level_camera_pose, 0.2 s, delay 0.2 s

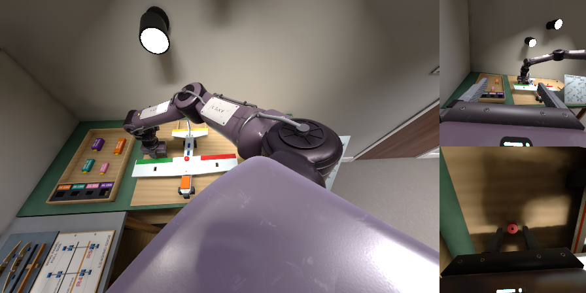R -316 687 405, 0 100 0, 100 0 5, 43. L -552 326 -155, 14 7 99, 99 -11 -14, 110. Base. Head -53 55. Camera 729, 0 82 57, 100 0 0
R421672351500600500600500505043 L362582211514507599599489486110 B500500500 E500500

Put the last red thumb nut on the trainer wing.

R421676351500600500600500505043
